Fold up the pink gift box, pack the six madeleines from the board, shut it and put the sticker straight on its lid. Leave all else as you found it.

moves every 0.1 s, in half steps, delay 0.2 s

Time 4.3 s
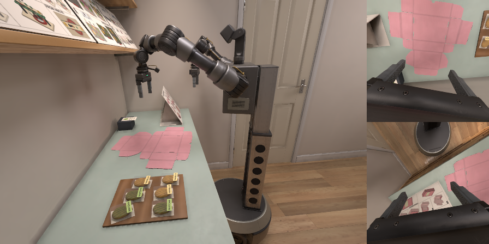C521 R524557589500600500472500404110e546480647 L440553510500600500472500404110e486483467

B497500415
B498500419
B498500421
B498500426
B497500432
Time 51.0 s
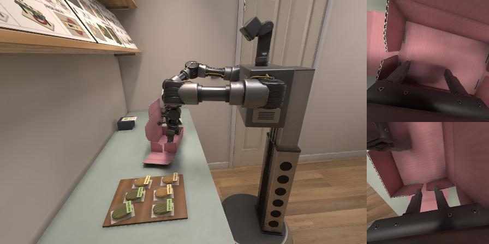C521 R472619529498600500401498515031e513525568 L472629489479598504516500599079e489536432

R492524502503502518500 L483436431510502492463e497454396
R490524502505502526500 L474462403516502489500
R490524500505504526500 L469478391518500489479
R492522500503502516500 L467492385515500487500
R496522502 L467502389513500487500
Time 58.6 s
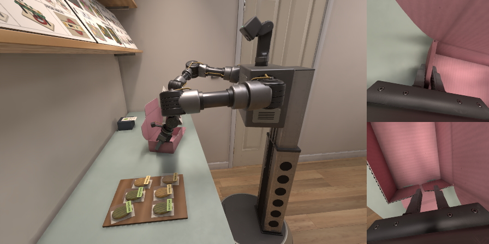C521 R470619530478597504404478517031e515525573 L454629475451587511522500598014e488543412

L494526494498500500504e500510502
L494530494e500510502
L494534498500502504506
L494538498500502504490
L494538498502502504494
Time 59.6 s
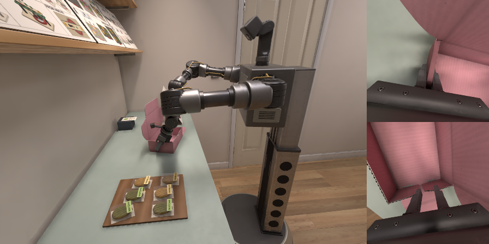C521 R470619530477597504404477517031e515525572 L454630475453588510521500598008e488543413

hold
L494528500500502506515
L494516500500502506508
L494502500
L492488500
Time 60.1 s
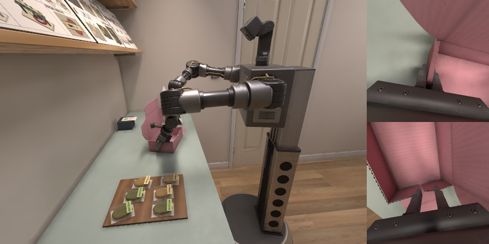C521 R470619530477597504404477517030e515525572 L454630475453588510521500598012e488543413

L492488500
L494494500
hold
hold
L498502500500500500500
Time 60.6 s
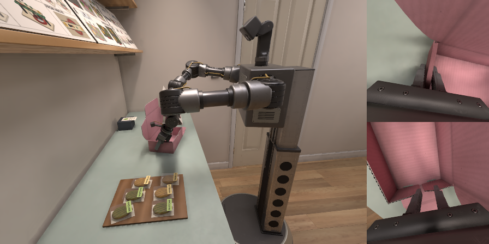C521 R470619530478597504404478517030e515525573 L454629475451587511522500598017e487542412

L498502500
hold
L498506500500500500496
L498512500
L498516500
L496518500
L496518500500500498496
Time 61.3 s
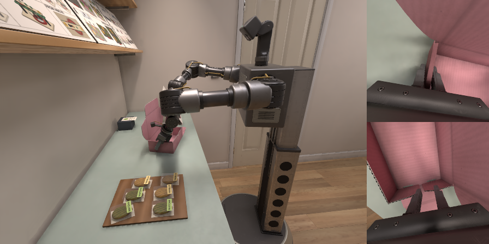C521 R470619529478597504404478517030e515525573 L454629475451586511522500598013e488542412

L496518498
L496522500
L496526500
L494530500
L494534500
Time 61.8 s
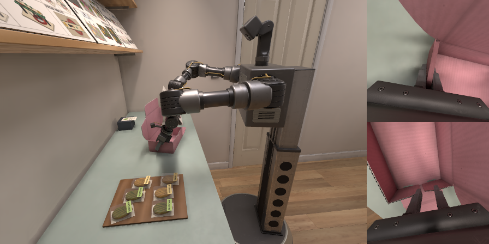C521 R470619529478597504404477517030e515525572 L454630475452587511522500598009e488543412

L494536500500502504495
L494538500500502506495
L492538500500502506490
hold
hold
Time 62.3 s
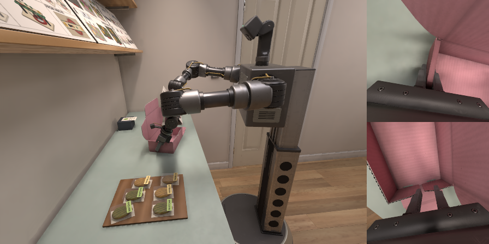C521 R470619530477597504404477517031e515525572 L454631475454588510521500598009e488544413

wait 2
R502502502500500494531 L492530500
R506482506498502494524 L492522500
R521464515486516491500 L492516498
R539458524473532487503 L492510496
R543462532467544483500 L493506488500498506500
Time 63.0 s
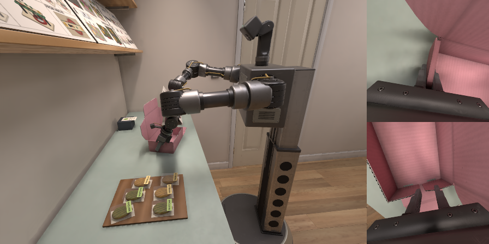C521 R471617530478598503404478517040e515524573 L454631475454588510522500598009e488543412

R539470532467550483491 L497504476
R525484527479556485500 L500504458500496506500
R513496519493560486491 L503506440500494506500
R501506512501562486500 L505506430500492504500
R495514512503562486490 L507508426500492504500e508496444
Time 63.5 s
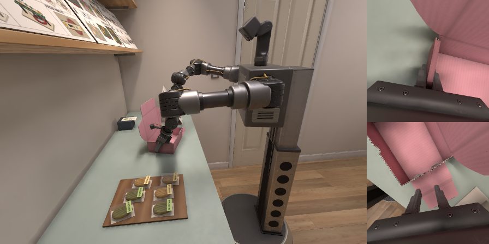C521 R480609537487598487416496554033e524522592 L454631471453588510520500598009e488543409

R489520517503562486500 L505508430500494504500
R489526521503562488495e487510479 L505508438498494504500
R487534521504562490500e489512484 L504510452498496504500
R489546523504560490500 L502512464
R487558529504554492500 L501512478500500504500
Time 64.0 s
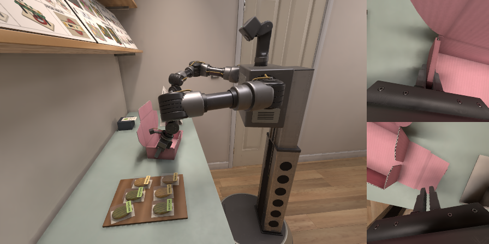C521 R479612541494600493455503589009e522525589 L456631455452588506513500599009e490541396

R485568533506548494491
R486572535506546496500
R485570533504542496500
R491546522502528498500
hold
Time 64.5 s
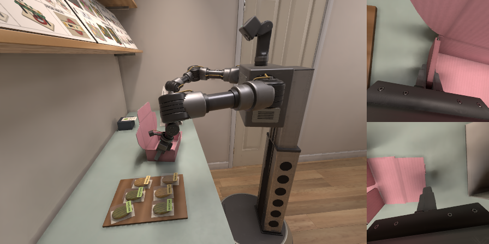C521 R476626548499600499499501600000e519535586 L456631451453588505511500599009e490541392

hold
hold
hold
hold
R498500498
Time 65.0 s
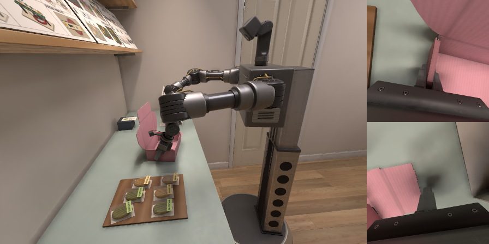C521 R475632551499600500512500599000e519539585 L456631451453588506511499599009e490541392

R500498496
hold
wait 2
R498516496502502498500
R496528492
R497528488
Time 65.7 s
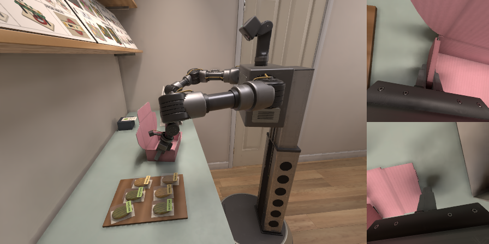C521 R475631551499600500512500599000e519539585 L456631451453588506511500599009e490541392

R497516486
R497506484
R497506480
R497504482
R497502486
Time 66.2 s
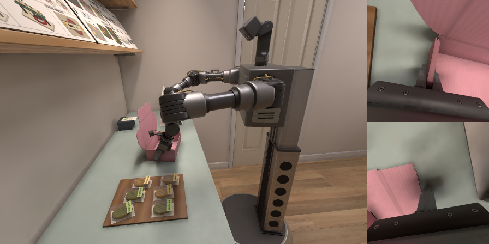C521 R475635549500600501513499599000e518541582 L456631451453588506511500599009e490541392

R498494490
R498484490
R497472488
R497466486
R497466482494498500500
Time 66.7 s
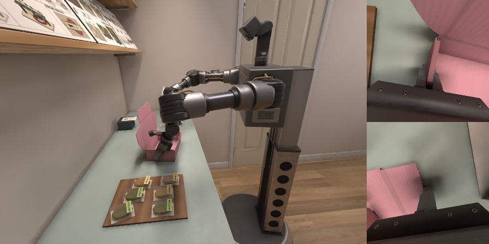C521 R474634548500600501513499599000e517541581 L456631451453588506511500599009e490541392

R497466478488498501500
R497468474480500501500
R497472472472500503500
R497478470468500503500
R495482468468500503500
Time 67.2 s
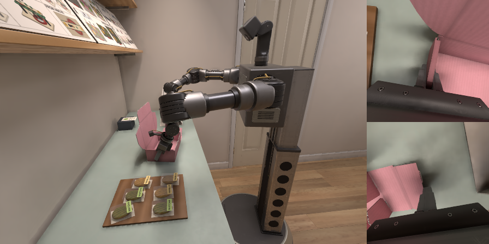C521 R474626545500600495512505599000e518536584 L456631450453588505511500599009e491541392

R495486466468500503500
R492492464466500505500
R484504459466502511500
R474520457469506521514
R466534465475512529508e526550535
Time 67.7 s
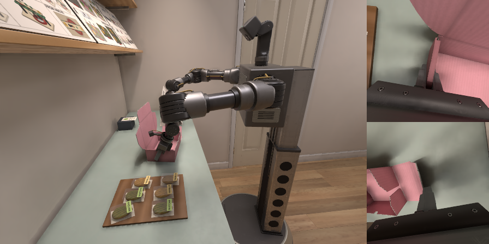C521 R473621539496595470512530595000e524539594 L456631450453588505511500599009e490541392

R465542481485516531522e525552529
R466526489493516530500
R470506497499516528529
R474480497501514528500
R480466491501514526539
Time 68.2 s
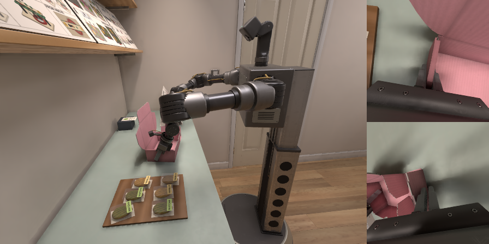C521 R466628533473586457511547587006e530550601 L456631450453588505510500599009e491541392

R485462481499512522500
R491462468497512518521
R490468450495510516500
R489474436493508514500
R489484422
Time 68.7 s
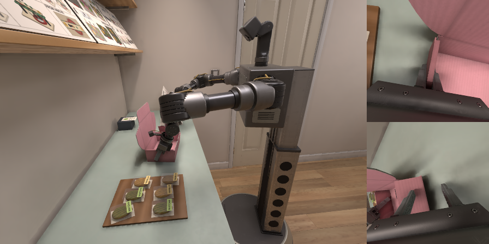C521 R463620530452579461511550586070e532551605 L456631450453588504510500600009e490541392

R490490418500502504490
R489498422508500502500
R491506434516500499478
R492514450526500497500e448468410
R493518466534500495490e450462408
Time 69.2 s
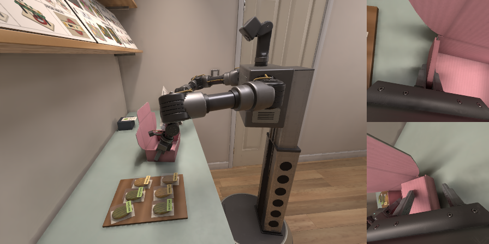C521 R460616512445574461510552585067e525553594 L456631450453588505511500599009e490541392

R493524482536500494500
R494530494536502494491
R498534506536502494500
R498538506536500496490
R503536512534500496487
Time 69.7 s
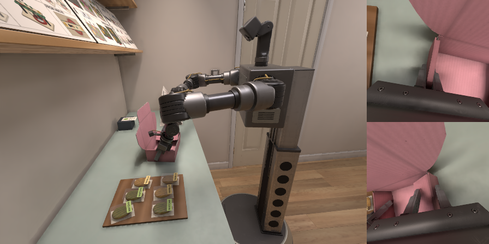C521 R459620505448583482512528595035e515546574 L456631450453588505511500599009e490541392

R506530510528500497490
R509526512520500495490
R511526512514500495500
R508522508
R504514506
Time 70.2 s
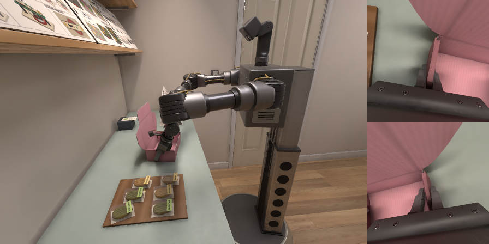C521 R459625507449586504513503599016e511544560 L456631450453588505511500599009e490541392

hold
hold
hold
hold
hold
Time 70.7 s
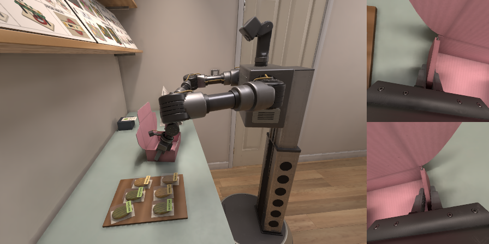C521 R461627507450586506513501599014e511545558 L457631450453588506512500599009e491541392

hold
hold
hold
hold
R496514504
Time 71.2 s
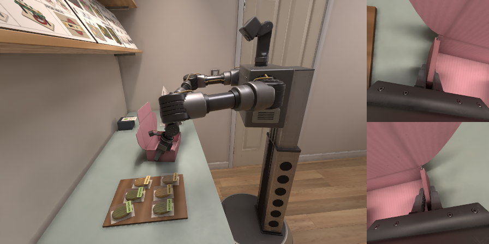C521 R461627508450586506513501599014e511545558 L457631451453588506512500599009e491541392

R494520504
R494524504
R496520504500500498495
R496518504
R496520504
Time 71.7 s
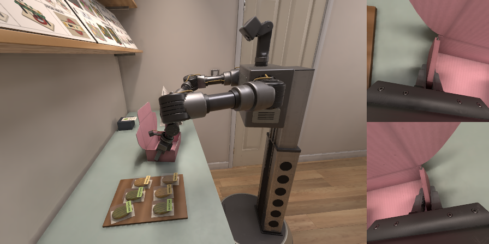C521 R460629508450587506513500599014e511547558 L457631451453588506512500599009e491541392

R496524504502500500504
R496528502500498502500
R496534502
R496538502500498504490
R494536502
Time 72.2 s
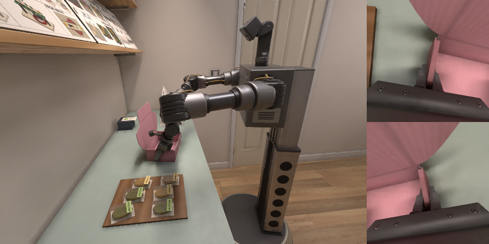C521 R460630508452588506513500599011e511547557 L457631450453588506512500599009e490542392

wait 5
L494504500500500500500
hold
hold
L494504500500500500500
hold
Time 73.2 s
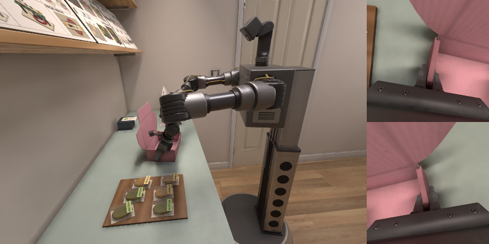C521 R461631508454589506513500599009e511548557 L457631450454588506512500599009e491542392

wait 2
L494504500500500500500
R494528500500498508514 L494504500500500500514
R494518500500498508513 L494506500500500504513
R494506500 L490506500500500508500
R494496500 L480498501
R496484500500498508511 L476486501500498506511
R508462500 L490466500
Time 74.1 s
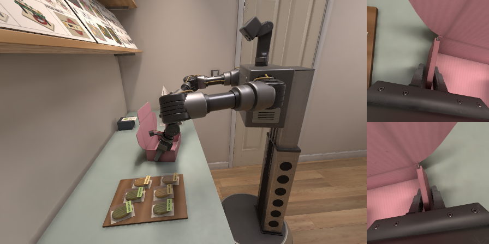C521 R461631508454588506513500599022e511548557 L456631450452588506512500599023e491541391

R522440497500500506515e496444504 L518442499500500502521
R540422494e498408492 L540420496
R548416500500500502511e501384488 L548414488500498502512
R557422522e512378507 L544428464504488498500e513424479
R562436547500500496511e521396533 L538452442510474492506e520434463
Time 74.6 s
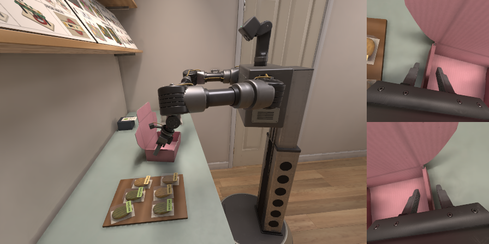C521 R465618507450587506512500599049e510537558 L459618450451587506512500599050e491534391

R569452569500502490500e528410553 L529476439515458487500
R574466579499504484511e531434569 L524496447521446483506
R576474585497504480500e536452583 L520506453523440481500
R576476585497504478512 L518510453523440481506
R578478587497504478500 L518512453523440483500
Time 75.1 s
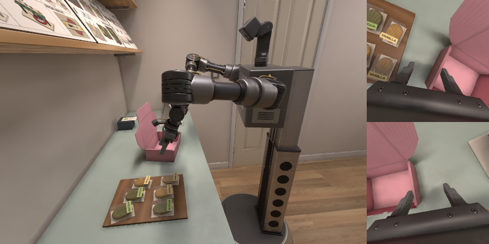C521 R482605521456589506513500599076e516513566 L467610438457590502481488597067e495522382

R578476587497504480511 L520512453523440483526
R578478585497504480500 L520510455523440483500
R572478579497504482500 L520510453523438483500
R546488550499502488500 L518510455523440483500
R519496519 L516510455523440483500e536510442
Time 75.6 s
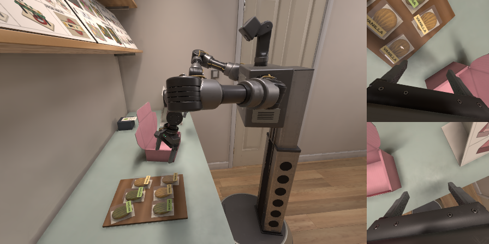C521 R501599542471595505517500599099e527506589 L471612426470595502433477570099e500525370

L516510453525440483500e540510444
R498500496500500498500 L516514449523440481500
L520518449521444481500
L522528451513452479500
L518546463493468472500
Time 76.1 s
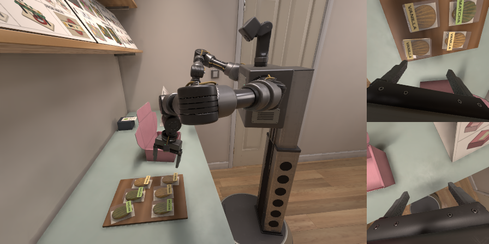C521 R504598546474597505517500599099e532505596 L475615415482598509405480523099e509528356

L513558479479488469500
R498502502 L506542496481498477500
L502518500
hold
hold
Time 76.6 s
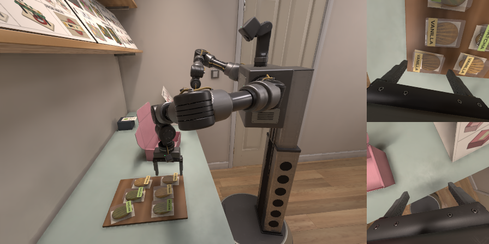C521 R504598546475597505517500599099e532505596 L478625408500600501400500504099e507533359

hold
hold
hold
R498502504
hold
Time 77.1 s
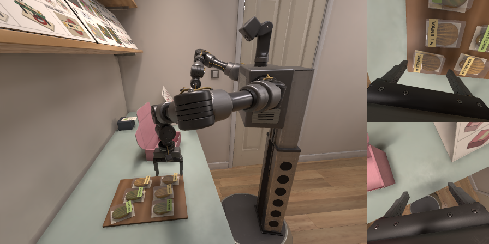C521 R504598546475597505517500599099e532505596 L479625408500600500400500504099e506533359

R502500502
L502500500
hold
hold
L502508496498496500500
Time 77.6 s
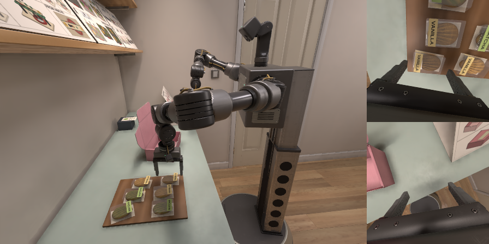C521 R504598546475597505517500599099e533505597 L479625408500600500400500504099e506533359

L503522488498490500500
L501534488498490500500
L500538492
L500530498500498500500
hold
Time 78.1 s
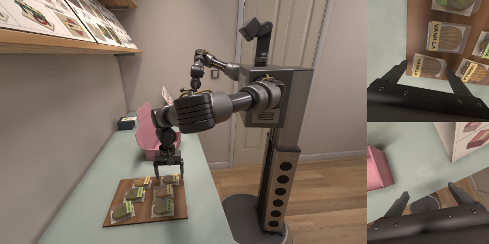C521 R505598546475597505517500599099e533505597 L479629406500600499400500499099e506535359

hold
L502498500500500500476
L500500500
L500500500
hold
